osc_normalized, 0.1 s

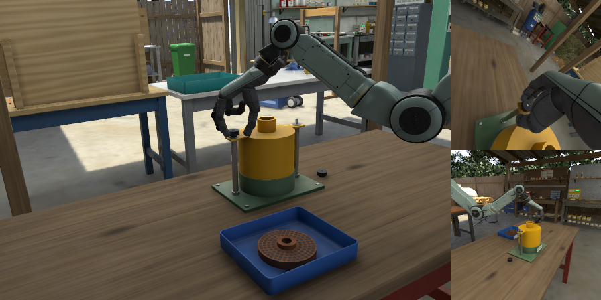R 782 109 199, 1 0 -100, 91 41 1, 37, tips 21 31 148, 31 83 150, 10 92 152, -14 49 80. Camera 222 864 459, 59 -74 -32, -79 -61 -4

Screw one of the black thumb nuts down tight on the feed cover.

[0.079, -0.013, 0.000, 0.001, 0.000, -0.007, 0.46, -0.006, -0.004, 0.000, 0.000, 0.000, 0.000, 0.000, -0.008, -0.003, 0.000, 0.000, 0.000]
